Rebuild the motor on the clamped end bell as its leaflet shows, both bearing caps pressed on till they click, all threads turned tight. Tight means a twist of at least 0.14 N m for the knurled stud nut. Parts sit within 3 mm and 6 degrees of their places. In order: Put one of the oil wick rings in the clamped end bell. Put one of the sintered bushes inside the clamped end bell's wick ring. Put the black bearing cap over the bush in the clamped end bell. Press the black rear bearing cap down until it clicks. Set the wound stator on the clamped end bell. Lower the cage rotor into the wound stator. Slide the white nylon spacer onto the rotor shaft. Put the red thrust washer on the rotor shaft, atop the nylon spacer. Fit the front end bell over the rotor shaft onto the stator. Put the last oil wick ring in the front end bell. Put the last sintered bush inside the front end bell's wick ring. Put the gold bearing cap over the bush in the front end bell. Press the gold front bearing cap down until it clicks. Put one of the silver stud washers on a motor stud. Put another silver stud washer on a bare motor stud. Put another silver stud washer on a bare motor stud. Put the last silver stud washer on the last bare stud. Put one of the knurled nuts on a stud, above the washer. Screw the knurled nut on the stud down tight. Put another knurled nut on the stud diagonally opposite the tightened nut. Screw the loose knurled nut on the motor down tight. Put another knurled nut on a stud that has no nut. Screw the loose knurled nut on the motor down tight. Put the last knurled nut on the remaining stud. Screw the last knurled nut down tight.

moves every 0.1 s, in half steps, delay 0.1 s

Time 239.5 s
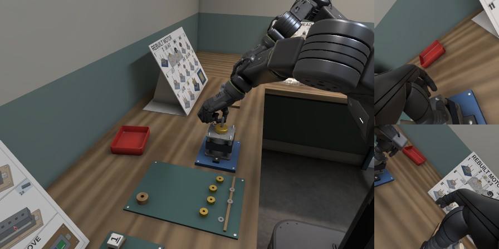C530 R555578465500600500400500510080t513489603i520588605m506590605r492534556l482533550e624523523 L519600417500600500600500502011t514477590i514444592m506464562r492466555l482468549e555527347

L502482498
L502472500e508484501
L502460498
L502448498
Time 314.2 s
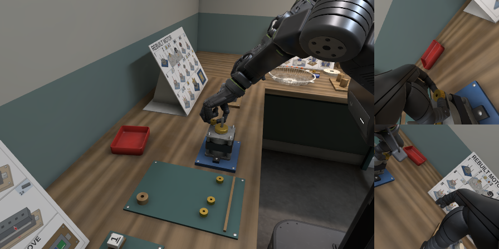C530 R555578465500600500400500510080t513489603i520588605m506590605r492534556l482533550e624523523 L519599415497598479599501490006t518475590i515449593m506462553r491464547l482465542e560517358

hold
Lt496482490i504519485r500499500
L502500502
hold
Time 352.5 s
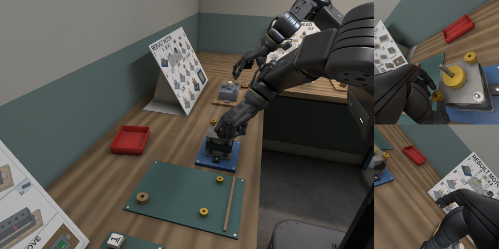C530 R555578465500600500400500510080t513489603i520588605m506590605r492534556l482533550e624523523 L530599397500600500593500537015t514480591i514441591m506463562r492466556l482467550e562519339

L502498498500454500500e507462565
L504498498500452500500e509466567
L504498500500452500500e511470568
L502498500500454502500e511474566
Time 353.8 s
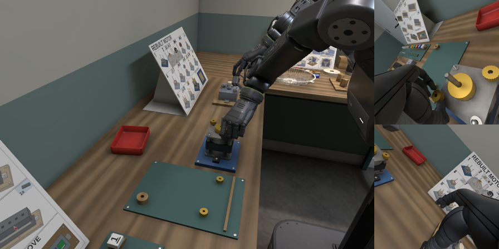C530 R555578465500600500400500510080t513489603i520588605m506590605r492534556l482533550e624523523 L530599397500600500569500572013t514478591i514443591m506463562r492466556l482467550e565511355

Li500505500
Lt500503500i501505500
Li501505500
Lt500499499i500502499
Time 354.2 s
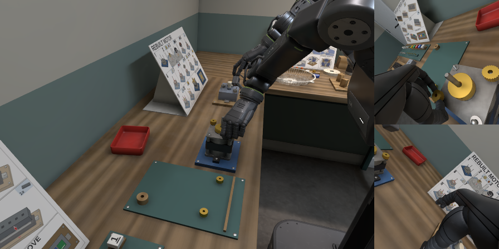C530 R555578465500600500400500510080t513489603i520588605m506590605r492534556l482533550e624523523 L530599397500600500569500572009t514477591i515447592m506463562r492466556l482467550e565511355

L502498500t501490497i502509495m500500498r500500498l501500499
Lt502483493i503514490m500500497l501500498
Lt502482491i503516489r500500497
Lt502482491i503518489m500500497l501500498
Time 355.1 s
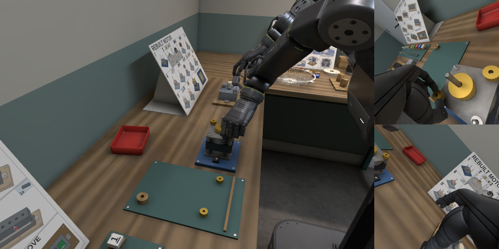C530 R555578465500600500400500510080t513489603i520588605m506590605r492534556l482533550e624523523 L530599396500600500569500572006t515475591i516448592m506463556r492466551l482467546e565511355

Lm500500498r500500498
L500500500500510500500
L500500500500524500500
L500500500500536500500m500499498r500499498l500499499e508494479
L500500500500540500500
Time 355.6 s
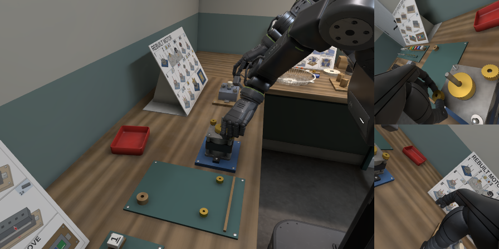C530 R555578465500600500400500510080t513489603i520588605m506590605r492534556l482533550e624523523 L530599396500600500574500567006t515475591i515448592m506463554r492466549l482466544e565510353

L500500500500542500500
L498500500500542500500
L498500500500544500500r500499499l500500499
L498500502500544500500
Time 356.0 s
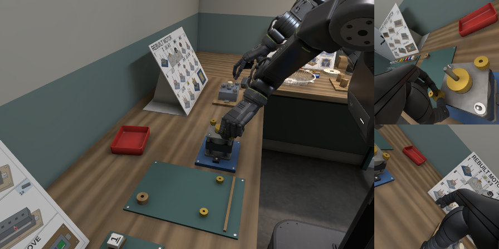C530 R555578465500600500400500510080t513489603i520588605m506590605r492534556l482533550e624523523 L530599396500600500586500551007t517475591i515449592m506462552r492465547l482465543e566510350

L498500502500544500500e496522447
L500500502500544500500e491532439
L500500502502536500500
L500500502500528500500t496482489r499499500e493528457
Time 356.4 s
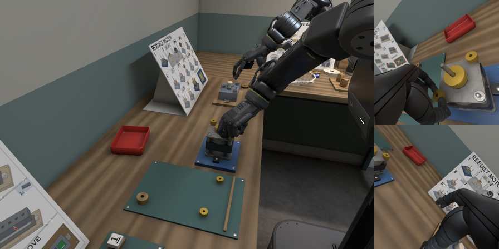C530 R555578465500600500400500510080t513489603i520588605m506590605r492534556l482533550e624523523 L530599396500600500596500529007t519475591i515449592m506462552r492465547l482465542e566512342

L500500500500520500500
L500500500500518500500e495522473
L502500500500516500500
L502500500500516500500e497520475
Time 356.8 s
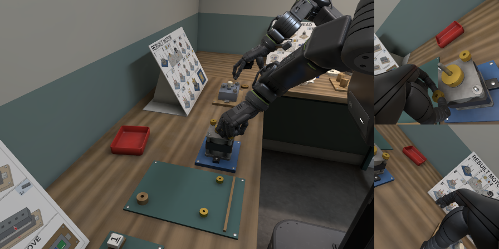C530 R555578465500600500400500510080t513489603i520588605m506590605r492534556l482533550e624523523 L530599397500600500599500514007t519475591i515449592m506462552r491464547l481465542e565517335

L500500500500522500500e495528467
L500500500500530500500e495542453
L500500498502538500500e500546446
L500500498502542500500e502550444
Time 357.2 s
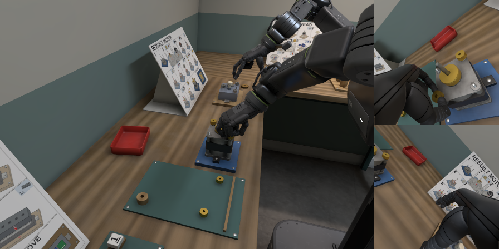C530 R555578465500600500400500510080t513489603i520588605m506590605r492534556l482533550e624523523 L530599397500600499600500504007t519475591i515449592m506462552r491464547l481465542e565520331

L500500498500542502500t494482489i504519486e504550444
L500500498500542502500e504552448
L500500496500532502500
hold
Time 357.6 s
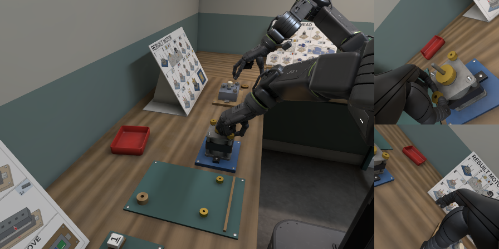C530 R555578466500600500400500510080t513489603i520588605m506590605r492534556l482533550e624523523 L530599397500600500598500478006t520474591i515449592m506462552r491464547l481465542e565529321

hold
hold
hold
L500500496
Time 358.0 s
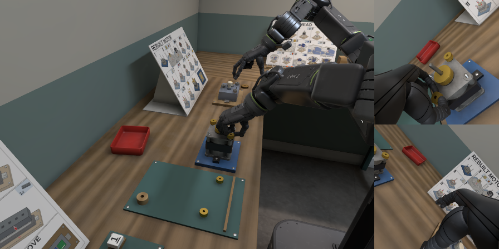C530 R555578466500600500400500510080t513489603i520588605m506590605r492534556l482533550e624523523 L530599397499600500596501473006t520474591i515450592m506462552r491464547l481465542e566530320

hold
Lt492483489
hold
Lt493483490i503518487
Lt497492496i501509495
L501500494t501500500i499500500
Lt501501500i500499500
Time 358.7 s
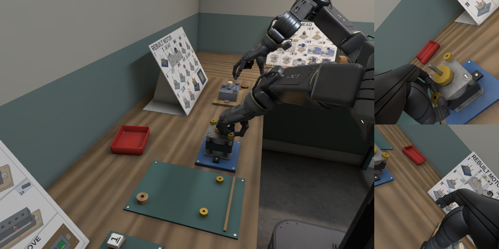C530 R555578466500600500400500510080t513489603i520588605m506590605r492534556l482533550e624523523 L530599398499600500596501473006t519474591i515450592m506462552r491464547l481465542e565530320

Lt500502500i500498500
Lt499503500i500497500
Lt499504500i500496500
Lt497507501i499493500m500501504r500500501l500500501
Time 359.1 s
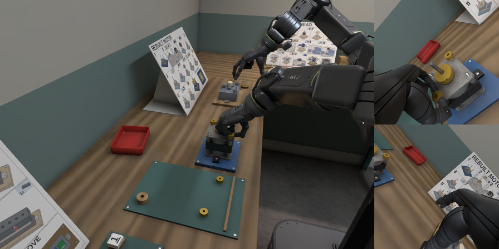C530 R555578465500600500400500510080t513489603i520588605m506590605r492534556l482533550e624523523 L530599397499600500596501473011t520478591i515446592m506462552r491464547l481465542e566530320

L502498500t495504500m500502506r500502505l501502504
Lt495501499i499497499m500501507r500501504l500501503
Lm500500506r500502506l501502505
hold
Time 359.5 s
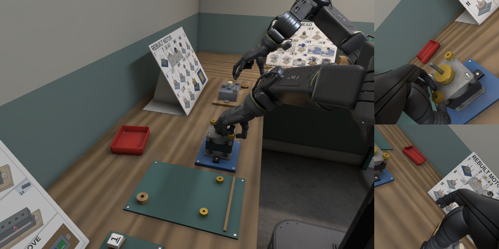C530 R555578465500600500400500510080t513489603i520588605m506590605r492534556l482533550e624523523 L530599397499600500596501473016t515481591i514441592m506464559r491465551l482466546e566530320

Lt499499500m500500503r500501504l501501503
hold
Ll500500501
Ll500500501
hold
L502498500500496500500
L502500498500484500500e491506507
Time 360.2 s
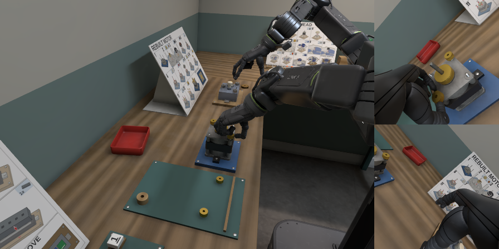C530 R555578465500600500400500510080t513489603i520588605m506590605r492534556l482533550e624523523 L530599397499600500596501473015t514480590i514442591m506463562r491466555l482468550e566530320

L502500496500470500500
L502500496500460500500
L502500498500454500500
L504498500500452500500
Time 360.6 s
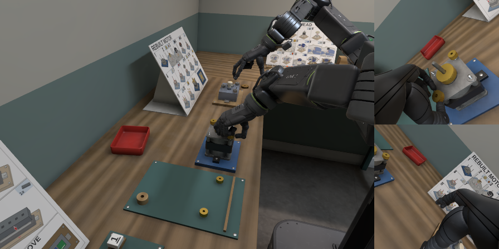C530 R555578465500600500400500510080t513489603i520588605m506590605r492534556l482533550e624523523 L530599397500600500599500486015t514480590i514442591m506463562r491466555l482468550e564531322

L504500498500452500500e487474549
L504498498500454500500e492462555
L504498498500454500500e496454560
L504498500500454500500e497454564
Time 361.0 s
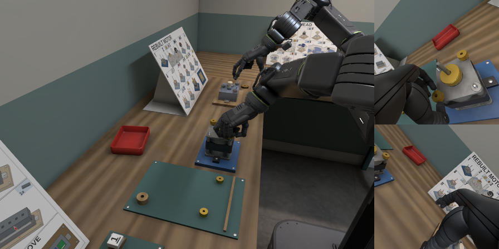C530 R555578465500600500400500510080t513489603i520588605m506590605r492534556l482533550e624523523 L530599396500600500599500513015t514480590i514442591m506463562r491466555l482468550e562527329

L502498500500452500500e499456566
L502498500500452500500e503458567
L502498498498452500500e505460567
L502498498498454500500e507462565
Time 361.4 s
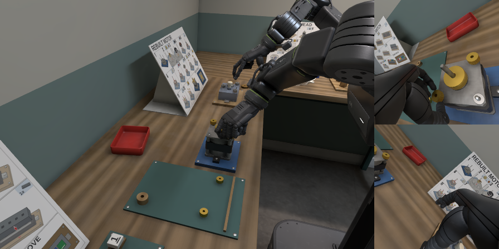C530 R555578465500600500400500510080t513489603i520588605m506590605r492534556l482533550e624523523 L530599397500600501592500539015t514480590i514442591m506463562r491466555l482468550e562520339

L502498498500454500500e509466565
L504498500500454500500e509468565
L504498500500456502500e510474559
L502498500500470502500
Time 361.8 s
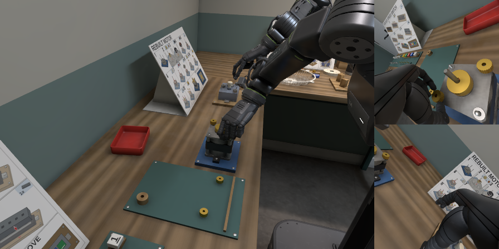C530 R555578465500600500400500510080t513489603i520588605m506590605r492534556l482533550e624523523 L530599396500600500578500562015t514480590i514442591m506463562r491466555l482468550e563514349

L502498500500484500500
hold
hold
hold
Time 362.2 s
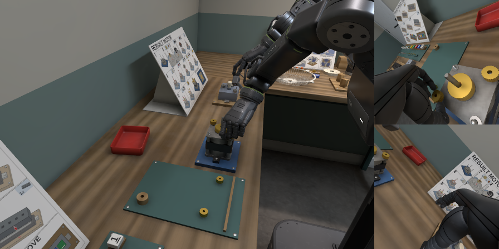C530 R555578466500600500400500510080t513489603i520588605m506590605r492534556l482533550e624523523 L530599397500600500569500572015t514480590i514442591m506463562r491466555l482468550e564512354

hold
Lt501495500i501505500
hold
hold
Li500505500
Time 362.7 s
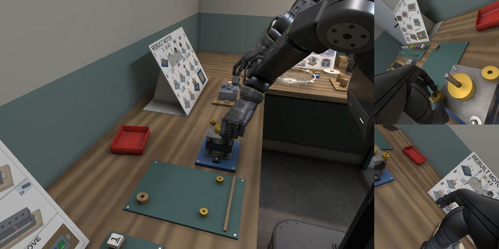C530 R555578465500600500400500510080t513489603i520588605m506590605r492534556l482533550e624523523 L530599397500600500569500572009t515476590i515446591m506463562r491466555l482468550e564512354

Lt499503500i500505500
Lt500503500i500501500
Lt500494497i501506496m500500499r500500499l500499499
Lt502486494i503512492m500500497r500500497l501500498
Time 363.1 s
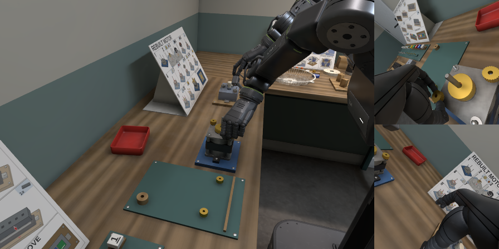C530 R555578465500600500400500510080t513489603i520588605m506590605r492534556l482533550e624523523 L530599397500600500569500572010t514478591i515448592m506463562r491466555l482468550e564512354

Lt502481491i504516489
Li503516490m500500497l501499498
Lt501482491i502518489m500500497r500500498l501500498
Lr500500498
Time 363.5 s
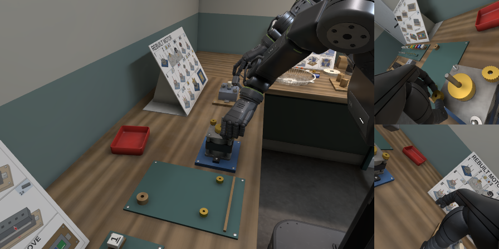C530 R555578465500600500400500510080t513489603i520588605m506590605r492534556l482533550e624523523 L530599397500600500569500572006t514475590i515448591m506463559r491466552l482467547e564512354

Lm500500497r500500498l500500498
Lr500500498l500500498
hold
Lm500500498r500499498l500499498
L502500498500502500500e501496506
L500500498500514500500e510488503
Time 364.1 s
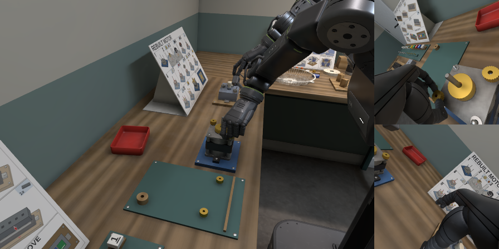C530 R555578465500600500400500510080t513489603i520588605m506590605r492534556l482533550e624523523 L530599397500600500569500572006t514474590i515448592m506463555r492466549l482467544e564512354

L500500498500528500500m500499498r500499499l500499499
L500500498500538500500
L500500498500540500500
L500500498500542500500
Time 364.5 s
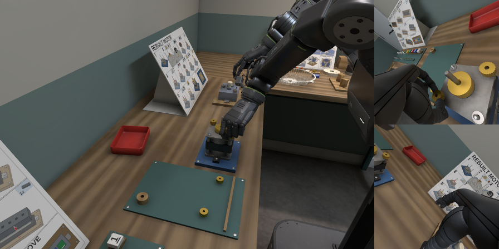C530 R555578465500600500400500510080t513489603i520588605m506590605r492534556l482533550e624523523 L530599396500600500579500561007t516475590i515448592m506462553r492465548l482465543e566510352

L500500500500542500500r500499499
L498500500500542500500
L500500500500540502500
L500500500500534502500e498514466
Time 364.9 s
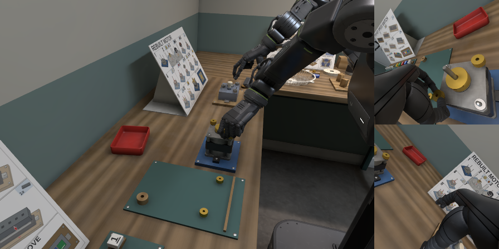C530 R555578465500600500400500510080t513489603i520588605m506590605r492534556l482533550e624523523 L530599396500600500590500544007t518475591i515449592m506462553r492464547l482465543e567510347

L500500500500526500500
L500500500500520500500e493518473
L500500500500516500500
L500500500500514500500e492518477
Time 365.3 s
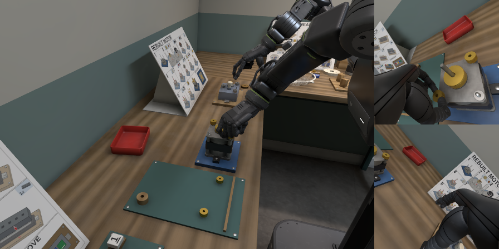C530 R555578465500600500400500510080t513489603i520588605m506590605r492534556l482533550e624523523 L530599396500600500596500527007t519475591i515449592m506462552r492464547l482465543e566512341

L500500500500514500500
L500502500500514500500t496482489i504518487e494518477
L500502500500514500500
L500500498500516500500e496520477
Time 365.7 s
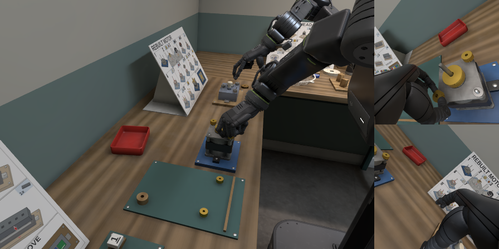C530 R555578465500600500400500510080t513489603i520588605m506590605r492534556l482533550e624523523 L530599396500600500598500521007t519475591i515449592m506462552r492464547l482465543e566514338

L500500498500516500500
L500500498500516502500e496520477
L500500498500516502500t494482490
L500502498500524500500e496532463
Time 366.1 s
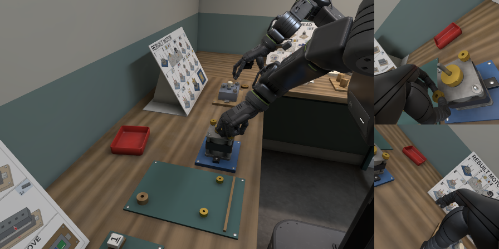C530 R555578465500600500400500510080t513489603i520588605m506590605r492534556l482533550e624523523 L530599397500600500599500512007t520475591i515449592m506462552r492464547l482465543e565516335

L500502498500530500500e495542453
L500502498500530500500
L500502496500524500500
L500500496500518500500e499526474
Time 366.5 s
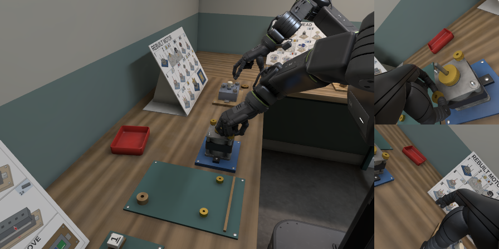C530 R555578466500600500400500510080t513489603i520588605m506590605r492534556l482533550e624523523 L530599397500600500600500498006t520474591i515449592m506462552r492464547l482465543e565521329

L500502496500516500500
L501502494502514500500
L501502494502514500500t493483490i504519487e502520478
L501502494500514500500
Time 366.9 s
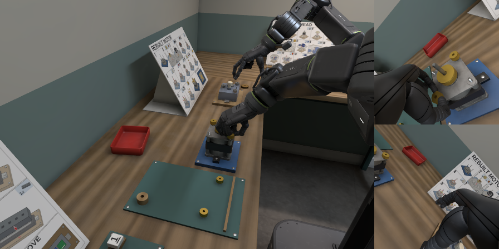C530 R555578466500600500400500510080t513489603i520588605m506590605r492534556l482533550e624523523 L530599397500600500599500489006t520474591i515449592m506462552r492464547l482465543e565525325

L501502494500516500500e502520480
L501502494500516500500
L501502494500514500500t492483489e500522480
L501502494500514500500
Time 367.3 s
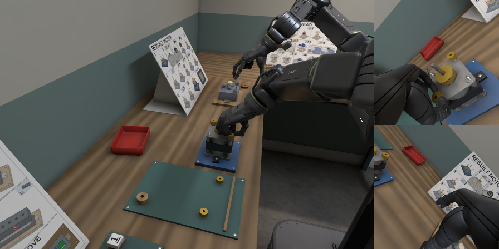C530 R555578466500600500400500510080t513489603i520588605m506590605r492534556l482533550e624523523 L530599397500600500598500481006t520474591i515449592m506462552r492464547l482465543e566527322

L501502494500514500500
hold
L501500492
hold
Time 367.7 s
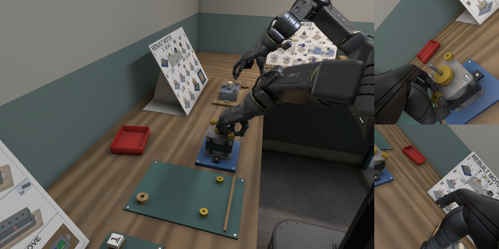C530 R555578466500600500400500510080t513489603i520588605m506590605r492534556l482533550e624523523 L530599398500600500596500474005t520474590i515450592m506462552r492464547l482465543e566529320

hold
L500500496
hold
hold
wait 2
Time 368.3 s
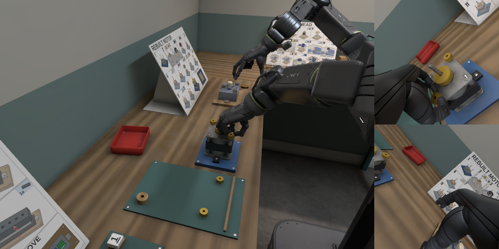C530 R555578466500600500400500510080t513489603i520588605m506590605r492534556l482533550e624523523 L530599398500600500596500473005t519474591i515450592m506462552r492464547l482465543e566529320

Lt497490495i502511493
Lt499499500i500501500
Lt500501500i500499500
Lt500502500i500498500
Lt499503500i500497500
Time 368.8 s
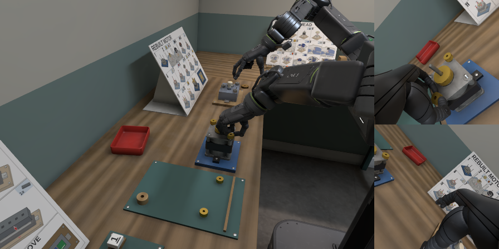C530 R555578466500600500400500510080t513489603i520588605m506590605r492534556l482533550e624523523 L530599398500600500596500473007t520475591i515449592m506462552r492464547l482465543e566529320

Lt500503500i500497500
Lt497507501i499493500m500501503r500501502l500501502
L502498500t496505500m500501506r500501503l500502505
Lt496502500m500501507r500503504l500501504
